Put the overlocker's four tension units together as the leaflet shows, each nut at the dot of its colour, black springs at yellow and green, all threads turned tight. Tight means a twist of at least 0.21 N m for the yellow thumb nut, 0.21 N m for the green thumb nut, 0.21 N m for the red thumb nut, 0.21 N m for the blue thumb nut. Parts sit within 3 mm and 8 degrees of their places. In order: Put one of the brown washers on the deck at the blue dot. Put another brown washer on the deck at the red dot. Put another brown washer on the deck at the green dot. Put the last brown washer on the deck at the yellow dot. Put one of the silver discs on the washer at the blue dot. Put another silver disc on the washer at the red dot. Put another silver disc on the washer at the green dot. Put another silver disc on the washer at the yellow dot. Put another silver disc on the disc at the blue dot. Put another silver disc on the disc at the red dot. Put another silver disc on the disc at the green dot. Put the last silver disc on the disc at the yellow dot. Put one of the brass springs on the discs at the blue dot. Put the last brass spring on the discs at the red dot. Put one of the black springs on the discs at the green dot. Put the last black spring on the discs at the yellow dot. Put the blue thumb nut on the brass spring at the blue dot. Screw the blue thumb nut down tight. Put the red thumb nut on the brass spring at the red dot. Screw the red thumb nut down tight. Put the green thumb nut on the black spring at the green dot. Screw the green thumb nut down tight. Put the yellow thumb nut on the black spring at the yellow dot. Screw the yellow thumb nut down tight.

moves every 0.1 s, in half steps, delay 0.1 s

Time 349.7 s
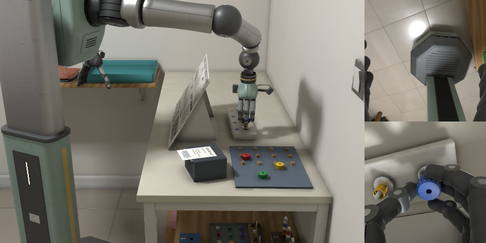C523 R559665658500600500474500404024t500483644i523509643m500524647r477509643e530561597 L396656747500600500590500456126t500576645i523426647m500426647r477426647e331550754

R500496496500604500500
R500496496500606500500
R500496496500606500500
R500496494500608500500
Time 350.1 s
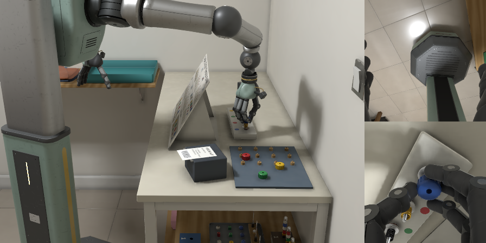C523 R559665658500600500418500442023t500483644i523508643m500524647r477508643e530562597 L396656747500600500590500456126t500576645i523426647m500426647r477426647e331550754

R498496494500606498500
R498496494500604498500m500479494
R498496494500606500500
R496496494500608500500
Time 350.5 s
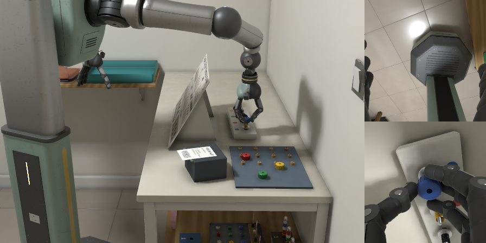C523 R560665657500600500404500527023t500484644i523508643m500525647r477508643e529563597 L396656747500600500590500456126t500576645i523426647m500426647r477426647e331550754

R494496494500604498500
R494496494500598498500
R494496496500592500500e500498502
R492496496500584500500
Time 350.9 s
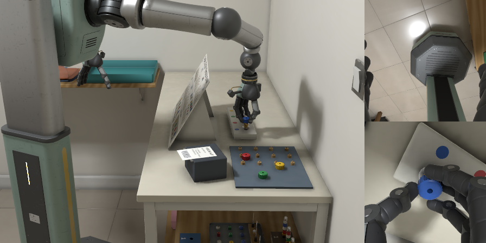C523 R559665656500600500450500587023t500484644i523508643m500525648r477508643e529563595 L396656747500600500590500456126t500576645i523426647m500426647r477426647e331550754

R494496498500578498500t500514494i500499500m500477492r500499500
R494496500500572498500
R494496500500568500500
R494496500500564500500
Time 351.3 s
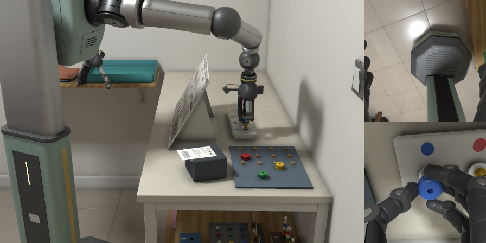C523 R558665656500600500506500600023t500484644i523508643m500525648r477507643e529563595 L396656747500600500590500456126t500576645i523426647m500426647r477426647e331550754

R494496500500562500500
R494496500500558500500
R498496500500556500500t500515494m500475492r500498500
R496496500500552500500
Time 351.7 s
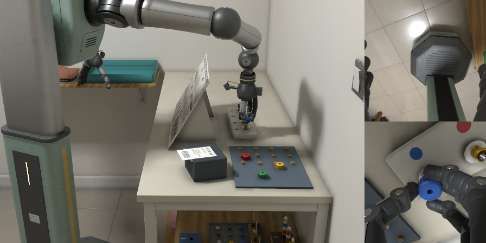C523 R558665656500600500549500587023t500484644i523507643m500525648r477507643e529563595 L396656747500600500590500456126t500576645i523426647m500426647r477426647e331550754

R496496500500548500500
R496498500500542498500
R494498500498536498500
R494496502500522500500i500499500m500475491r500501500
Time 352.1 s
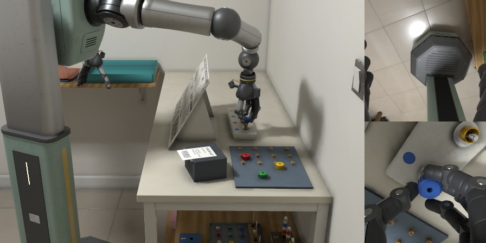C523 R558665656500600500573500568024t500484644i523507643m500525648r477505643e529563594 L396656747500600500590500456126t500576645i523426647m500426647r477426647e331550754

hold
hold
R496498504t500511496m500480494
R498498504t500504499m500493499
R500498506t500499500m500501500
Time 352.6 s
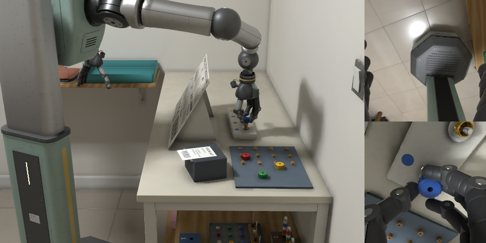C523 R557665656500600500581500558023t500484644i523506642m500526648r477506643e529563594 L396656747500600500590500456126t500576645i523426647m500426647r477426647e331550754

R502498506i500501500
R502498506500498500500t500500499i500502500m500501500r500501500
Rt500501499i500503500m500502500r500502500
R500498504t500499499i500504500m500504500r500504500
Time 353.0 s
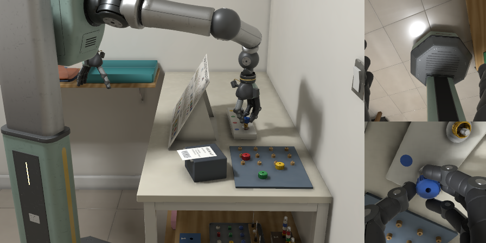C523 R558665657500600500581500558028t500481645i523507642m500526648r477506643e529564595 L396656747500600500590500456126t500576645i523426647m500426647r477426647e331550754

Rt500495499i500511502m500506499r500511502
Rt500490500i500516503m500506499r500517503
Rt500490500i500515503m500503499r500516503
Rt500493500i500511502m500500499
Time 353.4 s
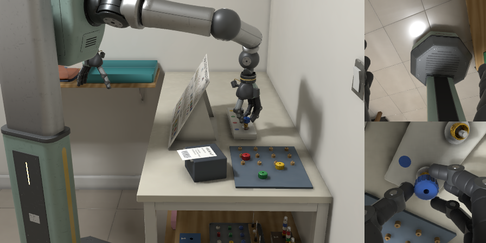C523 R558665657500600500581500558037t500476644i523516644m500531647r477515644e529564596 L396656747500600500590500456126t500576645i523426647m500426647r477426647e331550754

R498494498t500498500m500498499r500506501
R498486498i500503501m500497500
R498474496500496500500m500497500
R495458486500482500500m500497500
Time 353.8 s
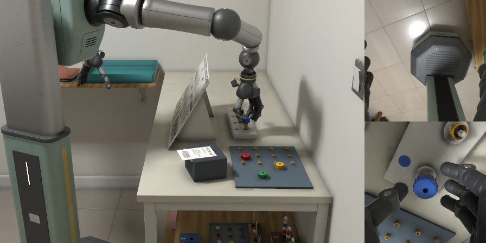C523 R558664657500600500581500559043t500470645i523526646m500531646r477526646e529564595 L396656747500600500590500456126t500576645i523426647m500426647r477426647e331550754

R493450472500466500500
R492464458500444500500
R490486448500426500500m500499500
R492500448500418500500
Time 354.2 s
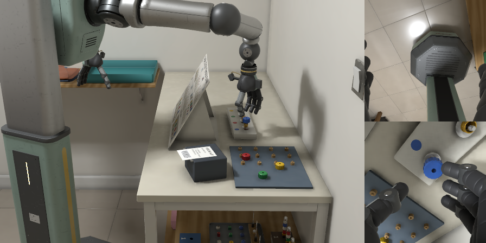C523 R558656652500600500563500577040t500470645i523527646m500528647r477527646e528558589 L396656747500600500590500456126t500576645i523426647m500426647r477426647e331550754

R492504452500416500500
R492504456500416500500
R492504458500416500500
R492504460500416500500e491490478
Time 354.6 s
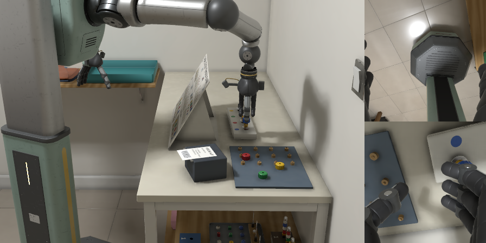C523 R557657643500600500514500599040t500470645i523527646m500528647r477527646e525553582 L396656747500600500590500456126t500576645i523426647m500426647r477426647e331550754

R492504462500418500500e491492480
R492504462500416500500e491490480
R494504462500416500500e491486478
R492504462500418500500e491488482
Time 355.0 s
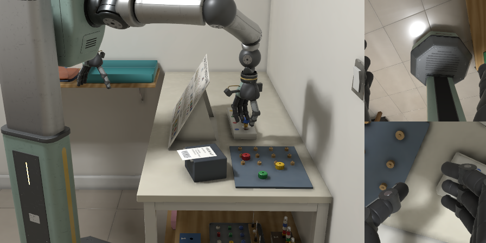C523 R555658633499600500447500585040t500470645i523527646m500528647r477527646e523550576 L396656747500600500590500456126t500576645i523426647m500426647r477426647e331550754

R492504462500414498500e489490480
R494504462500416498500e489486482
R492504460500416500500
R492504460500416500500
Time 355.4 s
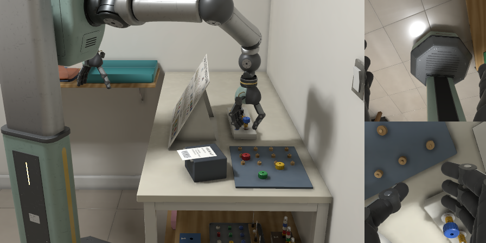C523 R555660625500600500407500537039t500470645i523527646m500528647r477527646e520547572 L396656747500600500590500456126t500576645i523426647m500426647r477426647e331550754

R492506460500414500500
R492506458500416500500
R492506454500416500500
R492506452500418500500
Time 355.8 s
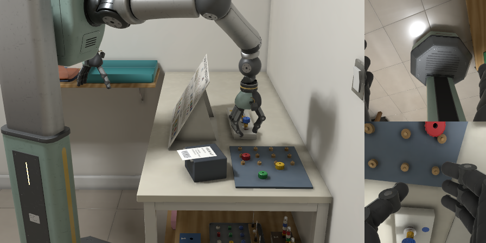C523 R553661616500600500403500475039t500470645i523527646m500528647r477527646e518543569 L396656747500600500590500456126t500576645i523426647m500426647r477426647e331550754

R492510446500418500500
R490520444500432500500e492490490
R492530448500450498500
R495530468500474498500
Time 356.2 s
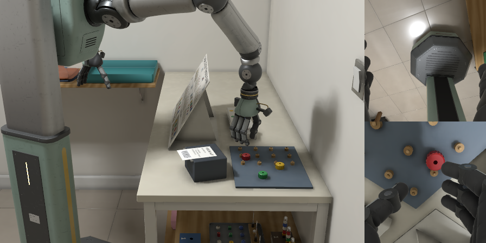C523 R552664607499600500428499430039t500470645i523527646m500528647r477527646e515538566 L396656747500600500590500456126t500576645i523426647m500426647r477426647e331550754

R495526486500492500500
R498514500
hold
hold
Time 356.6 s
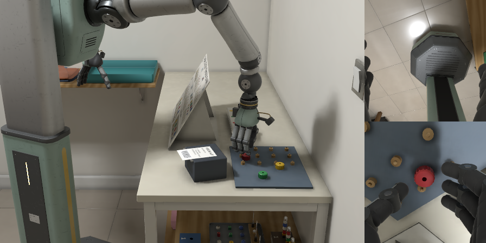C523 R552670601499600500441500419039t500470645i523527646m500528647r477527646e516540567 L396656747500600500590500456126t500576645i523426647m500426647r477426647e331550754

hold
R496508500500504500500
R496520500500510500500
R498526500
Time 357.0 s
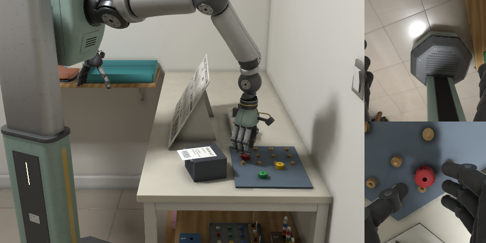C523 R551671601500600500440500420039t500470645i523527646m500528647r477527646e516540567 L396656747500600500590500456126t500576645i523426647m500426647r477426647e331550754

R498524500
R498518498
R496510498
R496504498
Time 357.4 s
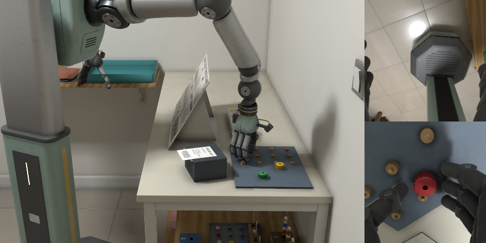C523 R551676601499600500438499422039t500470645i523527646m500528647r477527646e518543570 L396656747500600500590500456126t500576645i523426647m500426647r477426647e331550754

R498502500
hold
hold
Rt500501500i500499500m500498500r500499500
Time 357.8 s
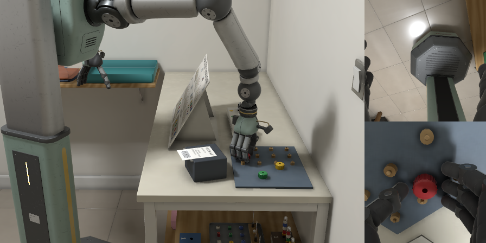C523 R552677601499600500438500422039t500470645i523527646m500528647r477527646e519544570 L396656747500600500590500456126t500576645i523426647m500426647r477426647e331550754

Rt500504500i500495500m500495500r500496500
hold
Rt500504500i500495500m500495500r500496500
Rt500504500i500496500m500495500r500496500
Rt500504500i500497500r500496500
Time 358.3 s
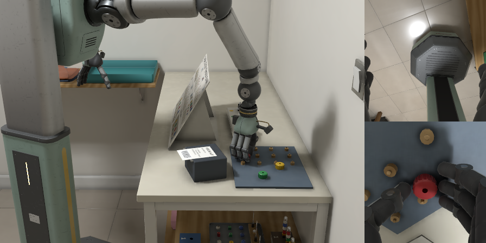C523 R551677601500600500438500422031t500474644i523523646m500523646r477523646e519544570 L396656747500600500590500456126t500576645i523426647m500426647r477426647e331550754

Rt500504500
Rt500502500r500501500
Rt500504499i500498500m500497499r500499500
Rt500507498i500497499m500495498r500498499
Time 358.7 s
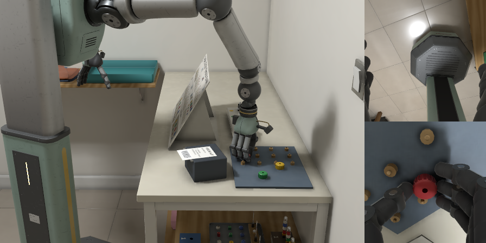C523 R551677601500600500438500422027t500477645i523520646m500521647r477520646e519544570 L396656747500600500590500456126t500576645i523426647m500426647r477426647e331550754

R498496498
R498490498t500507498i500496499m500493498r500496499
R496482500
R496476500
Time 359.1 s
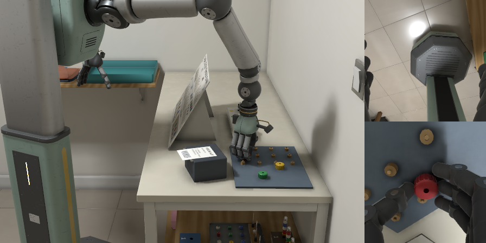C523 R551676601499600500438500422025t500479644i523516645m500521647r477517645e518543570 L396656747500600500590500456126t500576645i523426647m500426647r477426647e331550754

R498472498m500491498
R498468498
R498468500
R498478500
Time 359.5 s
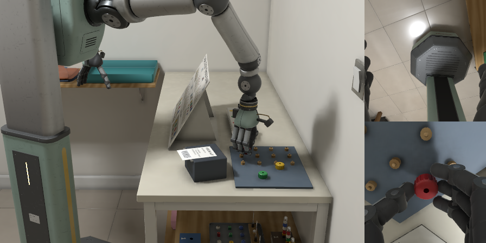C523 R551670601500600500438500422025t500479644i523515645m500521647r477516645e517540568 L396656747500600500590500456126t500576645i523426647m500426647r477426647e331550754

hold
hold
hold
R498488498t500505499
R496476502
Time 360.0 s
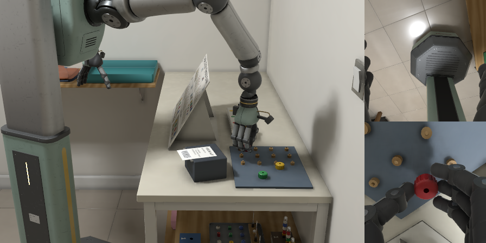C523 R552669601500600500438500422024t500479644i523515645m500521647r477516645e516539567 L396656747500600500590500456126t500576645i523426647m500426647r477426647e331550754

R499468522500490500500
R502466544500480500500m500492498
R502472558500470500500t500505499m500493499
R505482562500466500500t500504499r500501501
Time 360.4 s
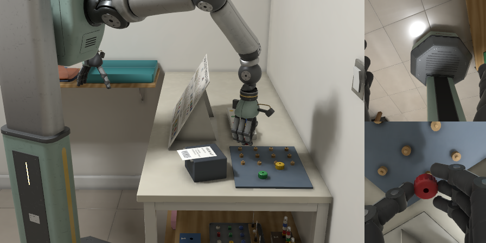C523 R552663606499600500443500418025t500479644i523515645m500521647r477516645e515537567 L396656747500600500590500456126t500576645i523426647m500426647r477426647e331550754

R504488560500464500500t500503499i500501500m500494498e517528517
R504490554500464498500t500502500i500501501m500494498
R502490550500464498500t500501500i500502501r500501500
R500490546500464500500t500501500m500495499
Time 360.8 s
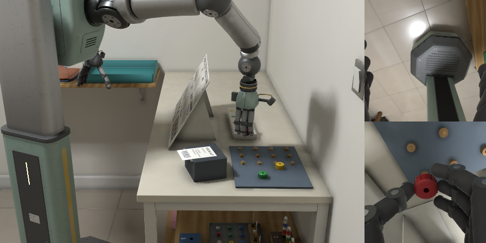C523 R553660619500600500467500406025t500479645i523515645m500521647r477517646e519542570 L396656747500600500590500456126t500576645i523426647m500426647r477426647e331550754

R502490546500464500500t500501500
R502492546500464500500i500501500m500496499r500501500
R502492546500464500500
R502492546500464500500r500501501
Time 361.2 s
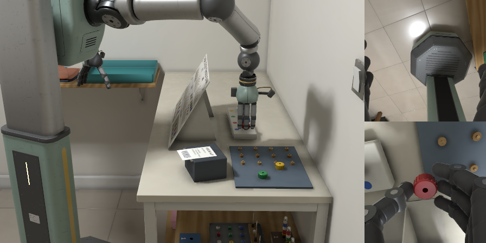C523 R554659629500600500494500400026t500477645i523517646m500521647r477518646e522547575 L396656747500600500590500456126t500576645i523426647m500426647r477426647e331550754

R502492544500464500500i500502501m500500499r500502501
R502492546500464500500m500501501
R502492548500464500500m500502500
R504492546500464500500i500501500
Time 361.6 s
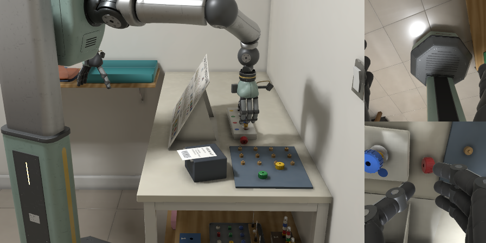C523 R555657640500600500521500402022t500478645i523518647m500518646r477519647e525552581 L396656747500600500590500456126t500576645i523426647m500426647r477426647e331550754

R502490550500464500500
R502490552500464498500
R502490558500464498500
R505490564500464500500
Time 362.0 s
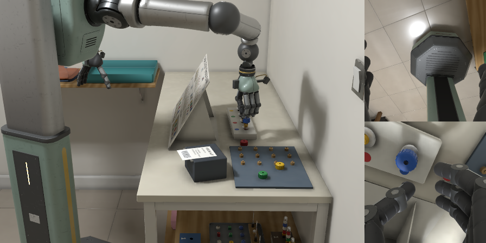C523 R556656651500600500547500412023t500479645i523519647m500520646r477520647e527558588 L396656747500600500590500456126t500576645i523426647m500426647r477426647e331550754

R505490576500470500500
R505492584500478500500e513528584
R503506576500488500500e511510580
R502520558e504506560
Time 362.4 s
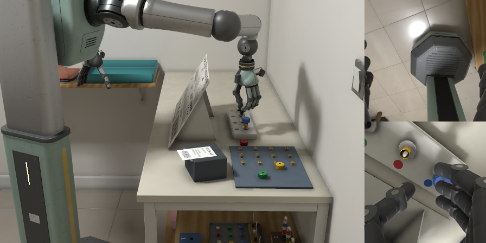C523 R558655667499600500566500425023t500479645i523519647m500520646r477520647e530566602 L396656747500600500590501456126t500576645i523426647m500426647r477426647e331550754

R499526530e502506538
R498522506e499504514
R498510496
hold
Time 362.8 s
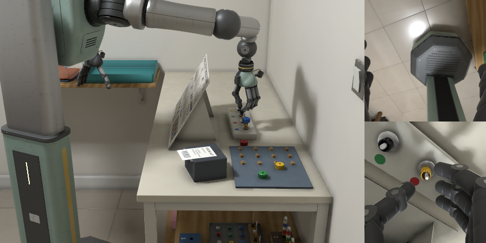C523 R558659675500600500567500426023t500479645i523519647m500520646r477520647e531566611 L396656747500600500590500456126t500576645i523426647m500426647r477426647e331550754

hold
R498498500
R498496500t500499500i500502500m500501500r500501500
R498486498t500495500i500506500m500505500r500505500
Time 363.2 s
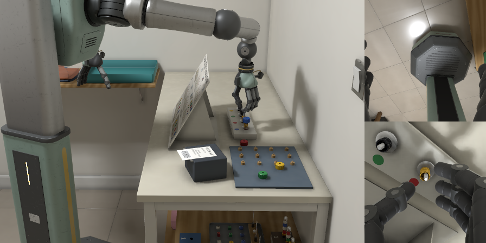C523 R558660675500600500567500426023t500479645i523519647m500520646r477520647e531566611 L396656747500600500590500456126t500576645i523426647m500426647r477426647e331550754

R496474494500504500500t500492500i500508500m500508500r500508500e502482498
R493474476500532500500
R492478458502560500500
R492488450500578500500
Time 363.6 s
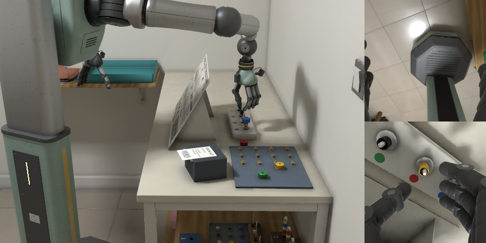C523 R558656673500600500560500420035t500473645i523526647m500526646r477526647e531564608 L396656747500600500590500456126t500576645i523426647m500426647r477426647e331550754

R494496454500584500500
R494500458500586500500
R494502462500586500500
R493502464500586500500
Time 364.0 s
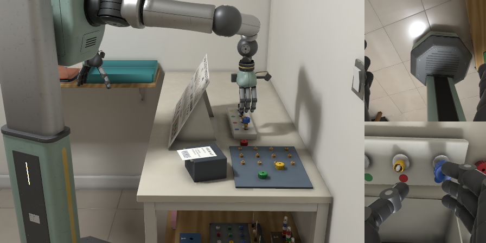C523 R557655663500600500502500400039t500471645i523527647m500528646r477528647e530561598 L396656747500600500590500456126t500576645i523426647m500426647r477426647e331550754

R493502464500588500500
R493502464500588500500
R493502464500588500500
R495502464500584500500
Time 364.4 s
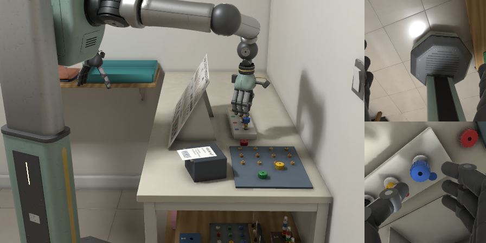C523 R556656656500600500448500415039t500471645i523527647m500528646r477528647e528559592 L396656747500600500590500456126t500576645i523426647m500426647r477426647e331550754

R494504462500586500500
R494504460500588500500
R492506456500586500500
R492512450500582500500
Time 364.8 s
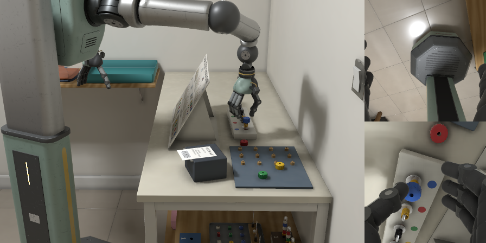C523 R556658648500600500404500471039t500471645i523527647m500528646r477528647e527557586 L396656747500600500590500456126t500576645i523426647m500426647r477426647e331550754

R492522446500572500500
R494544454500546500500
R495560470500518500500
R495552486
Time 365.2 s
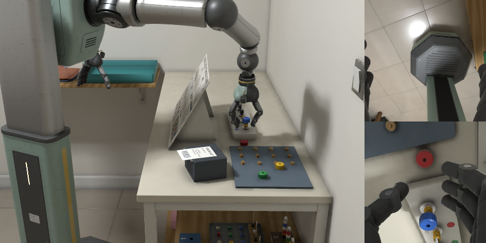C523 R554664637500600500402500521039t500471645i523527647m500528646r477528647e525553580 L396656747500600500590500456126t500576645i523426647m500426647r477426647e331550754

R498534494
R498514500
hold
hold
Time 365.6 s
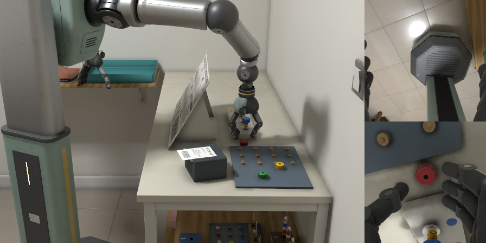C523 R554672635500600500402500522039t500471645i523527647m500528646r477528647e525556582 L396656747500600500590500456126t500576645i523426647m500426647r477426647e331550754

hold
R496502498500520500500t500502500i500499500m500499500r500498500
R496506496500538500500t500503499i500498499
R496512496500528500500t500507498i500496499m500497499r500496499
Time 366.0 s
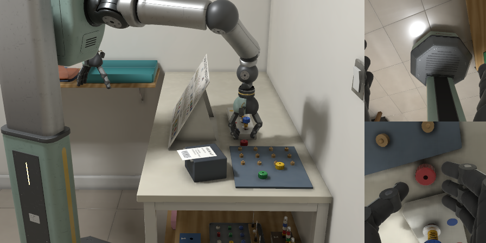C523 R554673635500600500404500527039t500471645i523527647m500528646r477528647e525556582 L396656747500600500590500456126t500576645i523426647m500426647r477426647e331550754

R496516496t500501500i500499500m500501500r500499500
R498520498m500499500
R498520500
R498516500r500501500
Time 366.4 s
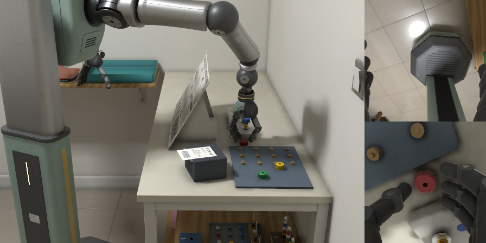C523 R554676635499600500408500539035t500474645i523525646m500527646r477525647e526557583 L396656747500600500590500456126t500576645i523426647m500426647r477426647e331550754

R498510498t500499500
R496506500
R496504502t500502500i500498500r500499500
R498500502t500505500i500495500m500496500r500496500
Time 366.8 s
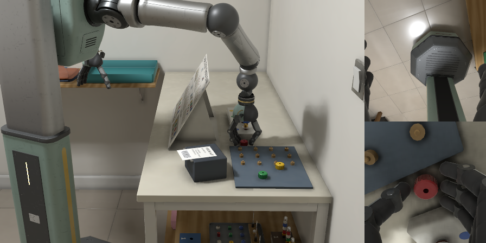C523 R554679634499600500408499539035t500473645i523526647m500526646r477525646e526559584 L396656747500600500590500456126t500576645i523426647m500426647r477426647e331550754

Rr500496500
Rt500505500i500495500r500496500
Rt500504500m500496500r500496500
Rt500501500m500499500
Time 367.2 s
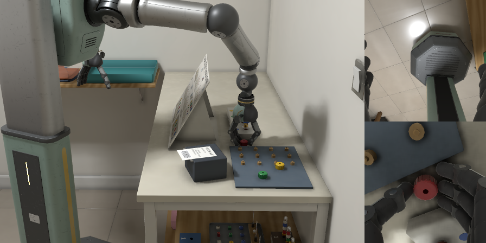C523 R554680635499600500408500539028t500477645i523521647m500523646r477521646e526559584 L396656747500600500590500456126t500576645i523426647m500426647r477426647e331550754

Rt500503499r500500499
Rt500506498i500498499m500497499r500500499
Rt500509497i500497499m500495499r500499500
R498490500t500506498i500498499r500500501
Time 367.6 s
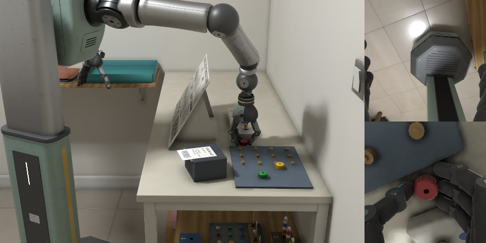C523 R554680635500600500408500539027t500479645i523519646m500523647r477519646e526559584 L396656747500600500590500456126t500576645i523426647m500426647r477426647e331550754

R496482500
R496476498t500503499i500499500m500493498
R498472496t500501500i500500501m500494499r500499500
R498468498m500495499r500500499
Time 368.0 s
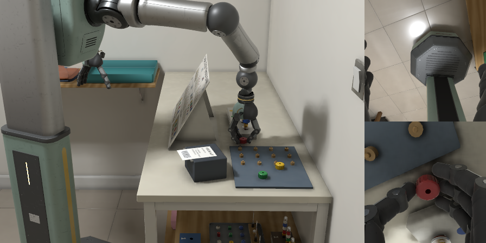C523 R554677635500600500408500539025t500481644i523517646m500524647r477519646e526558583 L396656747500600500590500456126t500576645i523426647m500426647r477426647e331550754

R498468500i500501500
R498476498i500499500m500495499r500499500
Rt500503499
hold
